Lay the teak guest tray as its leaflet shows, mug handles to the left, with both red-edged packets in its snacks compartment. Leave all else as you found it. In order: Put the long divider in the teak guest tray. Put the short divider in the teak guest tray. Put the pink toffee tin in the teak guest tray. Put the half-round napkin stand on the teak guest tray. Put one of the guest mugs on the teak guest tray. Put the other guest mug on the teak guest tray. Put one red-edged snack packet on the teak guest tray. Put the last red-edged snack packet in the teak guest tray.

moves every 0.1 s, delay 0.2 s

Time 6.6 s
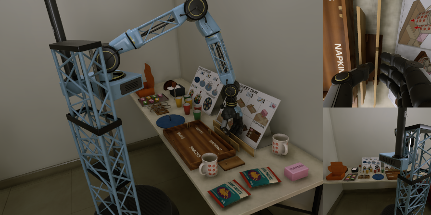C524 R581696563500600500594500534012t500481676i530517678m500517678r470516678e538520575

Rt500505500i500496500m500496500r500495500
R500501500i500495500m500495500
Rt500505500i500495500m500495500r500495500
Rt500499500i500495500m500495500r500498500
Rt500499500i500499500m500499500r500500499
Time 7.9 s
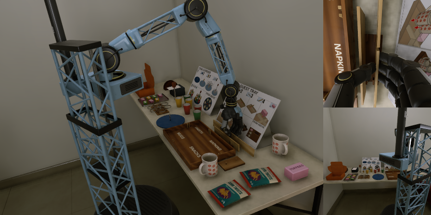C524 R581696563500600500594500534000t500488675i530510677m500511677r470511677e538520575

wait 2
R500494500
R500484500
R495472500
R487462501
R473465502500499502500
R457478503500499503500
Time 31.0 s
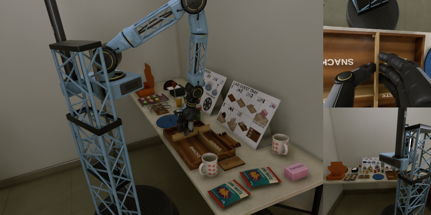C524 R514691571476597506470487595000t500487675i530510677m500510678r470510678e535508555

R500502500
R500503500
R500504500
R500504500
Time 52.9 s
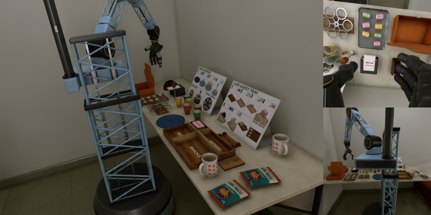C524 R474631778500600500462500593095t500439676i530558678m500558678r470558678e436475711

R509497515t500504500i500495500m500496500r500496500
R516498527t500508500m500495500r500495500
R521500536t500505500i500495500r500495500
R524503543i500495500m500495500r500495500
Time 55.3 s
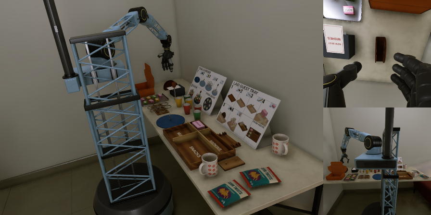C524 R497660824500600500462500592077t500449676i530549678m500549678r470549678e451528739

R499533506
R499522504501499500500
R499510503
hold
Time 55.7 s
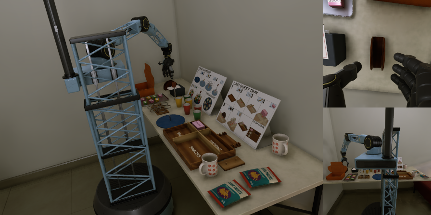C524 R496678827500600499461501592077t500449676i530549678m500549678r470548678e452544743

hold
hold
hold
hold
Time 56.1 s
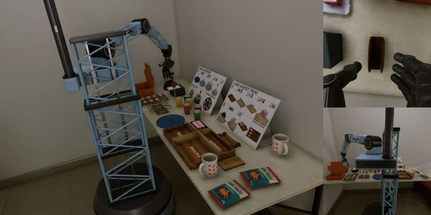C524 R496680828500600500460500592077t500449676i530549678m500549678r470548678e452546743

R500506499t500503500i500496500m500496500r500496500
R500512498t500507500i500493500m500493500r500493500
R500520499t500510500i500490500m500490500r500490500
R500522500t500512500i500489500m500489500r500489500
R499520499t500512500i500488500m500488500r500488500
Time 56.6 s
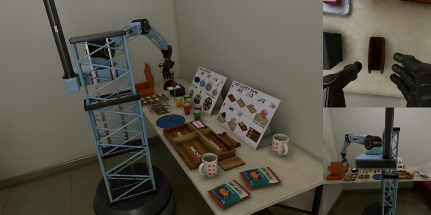C524 R496683828499600500460500592072t500451676i530546678m500546678r470546678e452548743

R500513500t500512500i500488500m500488500r500488500
R500506500t500503500i500498500m500498500r500498500
Rt500511497i500496499m500496499r500496499
Rt500522492i500491497m500491497r500490497
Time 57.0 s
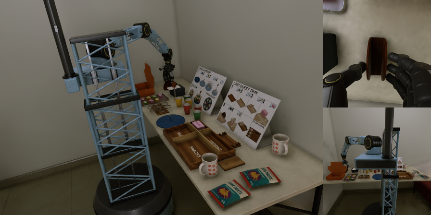C524 R496690828499600500460500592046t500464676i530533678m500533678r470533678e453555743

Rt500530489i500485496m500486496r500485496
Rt500527490m500486496r500485496
Rt500529490i500483496m500483496r500482496
Rr500482495
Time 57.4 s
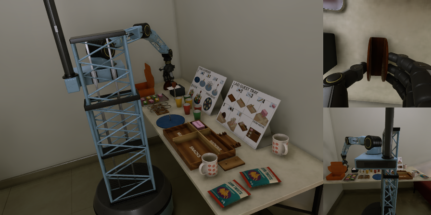C524 R496691828500600500460500592043t500466675i530532678m500532678r470532678e453555743

hold
R500498500
R500491499
R501481496500501499500
R503471487500504499500
R506466476500508500500
R509466465500512500500
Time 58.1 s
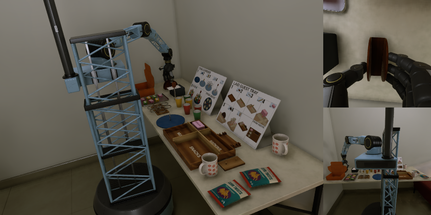C524 R496689827500600500460500592042t500467675i530532678m500532678r470532678e452551743

R511468458500514500500
R510469456500514501500
R511469457500514501500
R512470456499514501500
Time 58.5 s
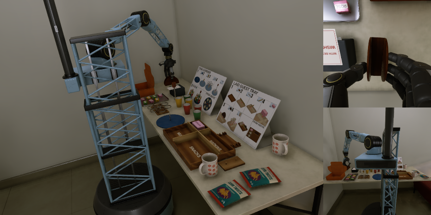C524 R500675815501600501475499597042t500467675i530532678m500532678r470532678e454530738

R511470456499514500500
R511470456499514500500
R511469457499515500500
R511470457499515501500
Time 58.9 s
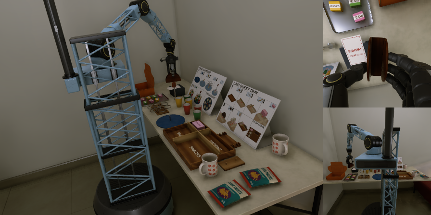C524 R505662797500600502495498600042t500467675i530532678m500532678r470532678e456511729

R512470457500514501500e497467479
R511472459500513500500e496470480
R509475464499512500500
R506482474499509500500
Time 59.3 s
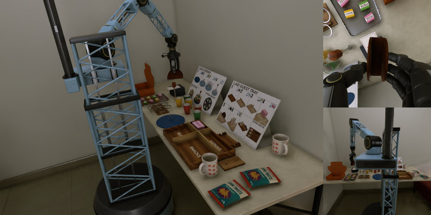C524 R511650779500600502516498599042t500467675i530532678m500532678r470532678e455496720

R505487483499506501500
R502494491
R501497497500501500500
hold
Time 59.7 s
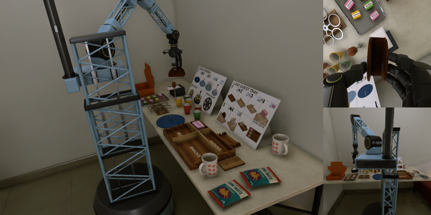C524 R514642767500600502529498596042t500467675i530532678m500532678r470532678e455488714

hold
hold
R500500500 B496500498
B488500495
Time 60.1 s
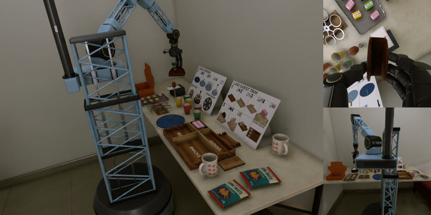C524 R514641767500600502530498595042t500467675i530532678m500532678r470532678e454487713

B478500491
B469500487
B461501483
B454501479
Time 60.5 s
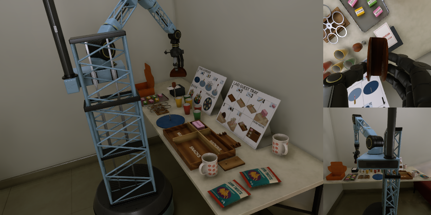C524 R518641759501600502531498595042t500467675i530532678m500532678r470532678e457487708

R501499498 B447501477
B441501476
B435502474
B431502472
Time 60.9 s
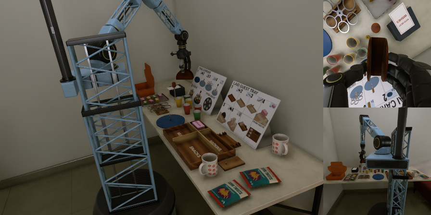C524 R529641737501600502536498593042t500467675i530532678m500532678r470532678e466487688

B428502471
B426502471
B425502470
B425502470
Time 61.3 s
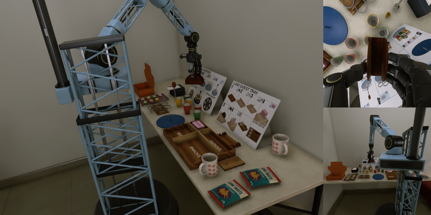C524 R547641694501600502544498590042t500467675i530532678m500532678r470532678e478487655

B427502470
B430502472
B434502473
B438502475
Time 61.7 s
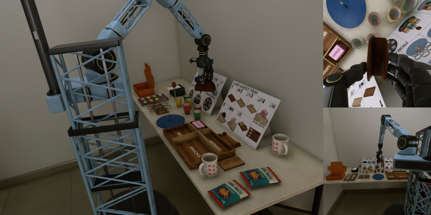C524 R559641657501600502551498586042t500467675i530532678m500532678r470532678e488487618

B444501478
B451501482
R499500502 B459501484
Rt500528491i500483495 B467501486
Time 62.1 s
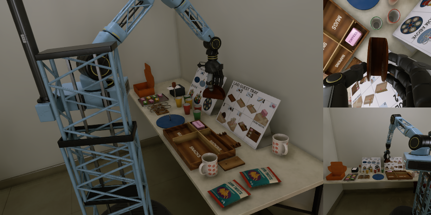C524 R568641617501600502557498582042t500467675i530532678m500532678r470532678e494487587

B475501490
B484500494
hold
hold
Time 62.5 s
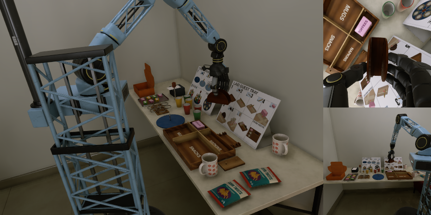C524 R571641599501600502560498580042t500467675i530532678m500532678r470532678e496487569

R500500502499500500500
hold
R500499499
hold
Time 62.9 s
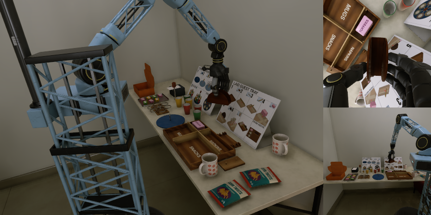C524 R571641598501600501561499580042t500467675i530532678m500532678r470532678e496487568

hold
hold
R497504493500503500500
R493510485500506500500
R489517474500509500500
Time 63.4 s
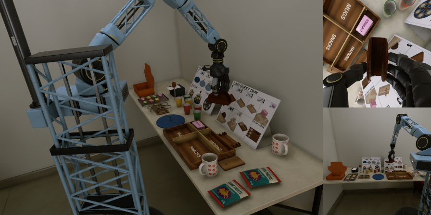C524 R571641597501600501561499579042t500467675i530532678m500532678r470532678e496488568

R486522467500512500500
R483526462500514500500
R482527460500515500500
R482527459501515499500
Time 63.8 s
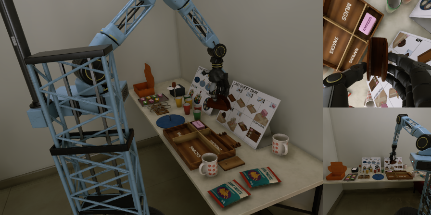C524 R567648588501600501570499572042t500467675i530532678m500532678r470532678e498488566

R482527459500515499500
R482527459500515500500
R483527460500515500500
R484526462500514500500
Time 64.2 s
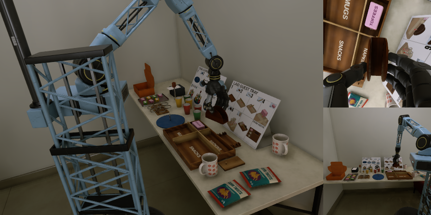C524 R562658573502600502582497557042t500467675i530532678m500532678r470532678e502489560

R485523466500512500500
R490518478500508500500
R495514488500505500500
R498508495
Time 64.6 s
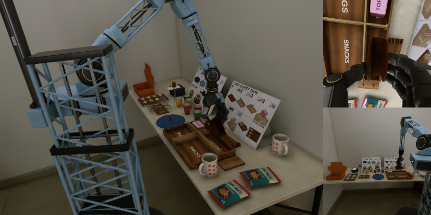C524 R555669557502600501592497539042t500467675i530532678m500532678r470532678e509493552

hold
hold
hold
R501510501
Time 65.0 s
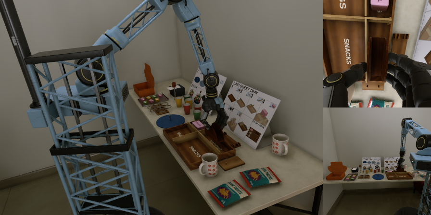C524 R553674552503600501594497533042t500467675i530532678m500532678r470532678e512496550

R502521501
R502530500
R502530500501500499500
R500524500
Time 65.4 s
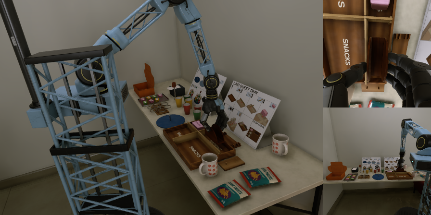C524 R554678552502600501594498533042t500467675i530532678m500532678r470532678e514499550

R499514500
R500506501
hold
hold
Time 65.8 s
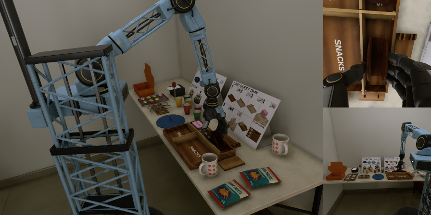C524 R554688552503600502594497533042t500467675i530532678m500532678r470532678e520507548

hold
R500500500
R500501500
hold
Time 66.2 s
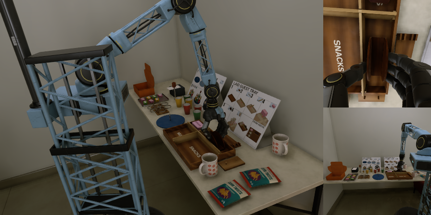C524 R554689552503600502594497533042t500467675i530532678m500532678r470532678e520508548

hold
Rt500514496i500491498m500492498r500491498
R499500500t500501500i500499500m500499500r500499500
Rt500499500i500501500m500501500r500501500
hold
Rt500500499i500501500m500501500r500501500
R500500500t500499500i500501500m500501500r500501500
Rt500495500i500505500m500505500r500505500
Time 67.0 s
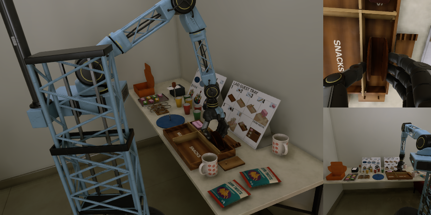C524 R554689552503600502594497533045t500465676i530533678m500533678r470533678e520508548

R500497500t500497500i500503500m500503500r500504500
R500488500t500494500i500506500m500506500r500506500
R502477497500501500500t500492501i500507500m500507500r500507500
R509468489501503501500t500490501i500510500m500510500r500509500
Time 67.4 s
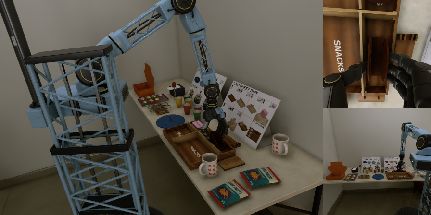C524 R554689552503600502594497533052t500462675i530537678m500537678r470537678e520508548

R517467479503506501500t500488501i500511500m500511500r500511500
R528477466504509502500t500487500i500512500m500512500r500512500
R536489459505511502500t500487500i500512500m500512500r500512500
R542495458506513502500t500487500i500512500m500512500r500512500e513509458
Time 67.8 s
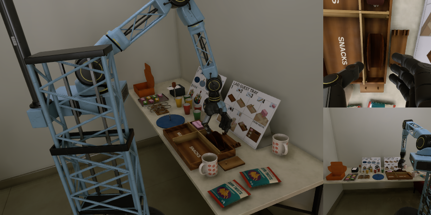C524 R556679550503600502595497531066t500455676i530544678m500544678r470544678e516499544

R544495460507513502500i500509500m500509500e513512460
R545494463507513501500
R548494466507513501500
R551494471507514501500
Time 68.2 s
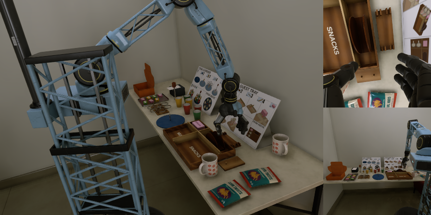C524 R574674532501599511599498512097t500439676i530559678m500559678r470559678e521501528

R553495477507514500500
R555497484506513499500
R556500490506512499500
R558502497504508499500
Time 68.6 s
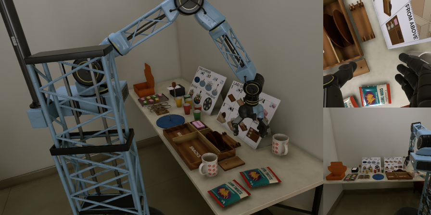C524 R592671522501598519600500495101t500437676i530561678m500561678r470561678e527509516

R558503500502504499500
R555503502r500501500
R547504502
R533507502
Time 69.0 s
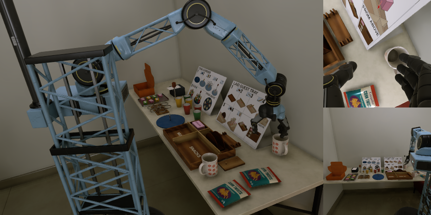C524 R619671519504597526598501481101t500437676i530561678m500561678r470561678e533525514

R518508502
R507506501
hold
hold
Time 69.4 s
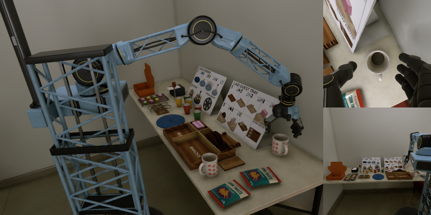C524 R633674520504597526598501481101t500437676i530561678m500561678r470561678e537540514

hold
R500507502t500502500i500498500m500498500r500498500
R501516503500499500500t500506500i500495500m500494500r500495500
R501525502t500509500i500491500m500491500r500491500
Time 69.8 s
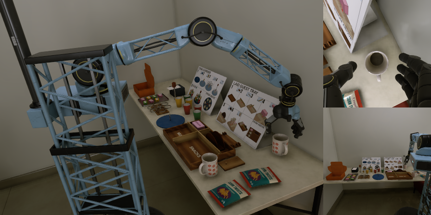C524 R634674521505597526598500481101t500437676i530561678m500561678r470561678e537540514

R501527501t500511500i500489500m500489500r500489500
R499524500500500499500i500488500m500489500r500488500
R499518500i500488500m500488500r500488500
R500509500t500504500i500488500m500488500r500488500
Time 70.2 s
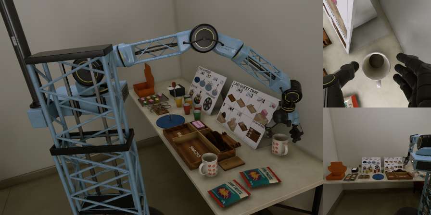C524 R634683521504597526598501482086t500444676i530554678m500554678r470554678e538548514

Rt500507500i500489500m500488500r500489500
Rt500499500i500495500m500501500r500495500
R499500500t500500499i500499500m500499500r500499500
Rt500511498i500496499m500493499r500496499
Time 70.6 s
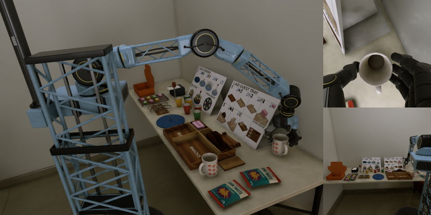C524 R634688521505596526598500482072t500448676i530542678m500543678r470542678e538552513

Rt500524496i500490498m500486498r500489498
Rt500533492i500485496m500481496r500484496
Rt500530493m500479496r500488497
R500498500t500532493i500485497m500474495r500486497
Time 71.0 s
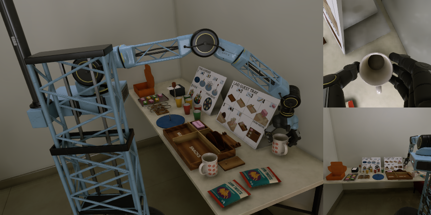C524 R634688521505596526598500482069t500451676i530535678m500544679r470535678e538552513

R499489500500499500500
R497478499500498500500
R488465498500493500500
R477458496500487500500
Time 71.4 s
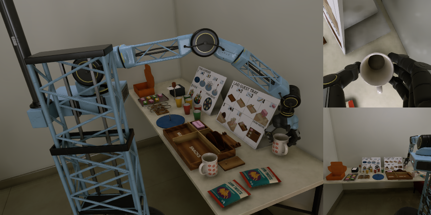C524 R634687521505597526598500482068t500453675i530533677m500544679r470533677e538550513

R468454495500482500500
R462455495500479501500
R457461495500475501500
R452469496500472501500
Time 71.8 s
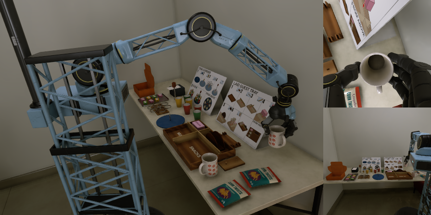C524 R628674520502597526600499495068t500453675i530533677m500544679r470532678e535532512

R447481495500469501500
R444491497500467501500
R443500499500465502500
R444503503500464502500e490480504
